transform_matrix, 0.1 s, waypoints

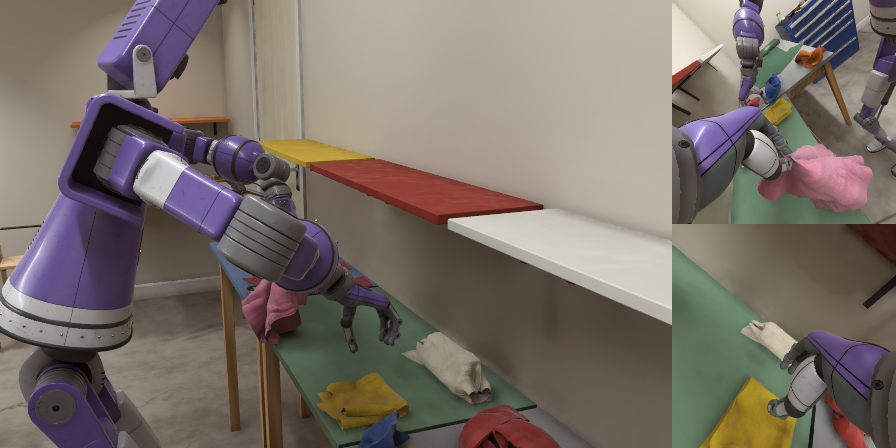R 445 -189 113, 10 1 -99, 98 14 10, 51, tips 16 14 124, 21 79 125, 4 80 125, -12 80 122. L 364 146 199, 5 0 -100, 0 100 0, 0, tips 15 -41 122, 21 -55 125, 4 -55 124, -13 -51 121. Base. Camera 17 -1287 605, 31 93 -22, 95 -32 -2
right matrix: -0.141 0.985 0.104 0.445 0.990 0.140 0.011 -0.189 -0.004 0.104 -0.995 0.113; gripper: 0.051; thumb: 0.016 0.014 0.124; index: 0.021 0.079 0.125; middle: 0.004 0.080 0.125; ring: -0.012 0.080 0.122
left matrix: -0.999 -0.001 0.049 0.364 -0.001 1.000 0.003 0.146 -0.049 0.003 -0.999 0.199; gripper: 0.000; thumb: 0.015 -0.041 0.122; index: 0.021 -0.055 0.125; middle: 0.004 -0.055 0.124; ring: -0.013 -0.051 0.121
base: 0.000 0.000 0.000

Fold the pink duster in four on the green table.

right matrix: -0.147 0.983 0.112 0.445 0.989 0.147 0.010 -0.189 -0.007 0.112 -0.994 0.113; gripper: 0.050; thumb: 0.015 0.013 0.124; index: 0.021 0.078 0.125
left matrix: -0.999 0.000 0.052 0.368 0.000 1.000 0.004 0.148 -0.052 0.004 -0.999 0.135; thumb: 0.016 -0.047 0.121; index: 0.021 -0.051 0.124; ring: -0.013 -0.052 0.121
base: 0.000 0.000 0.001
